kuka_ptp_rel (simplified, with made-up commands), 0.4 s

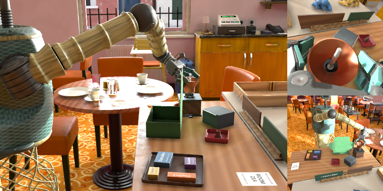R joints 115 2 50 79 -101 -95 -49, 898 -29 978, 41 -73 -56, -88 -48 -2, 97. Torso joints 581. Base. Camera 18 -1481 1408, 37 88 -29, 92 -39 -2

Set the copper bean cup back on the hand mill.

PTP_REL {A1 -0.45, A2 -0.18, A3 -0.44, A4 -0.07, A5 -0.08, A6 0.42, A7 0.43}
GRIP(92.2)
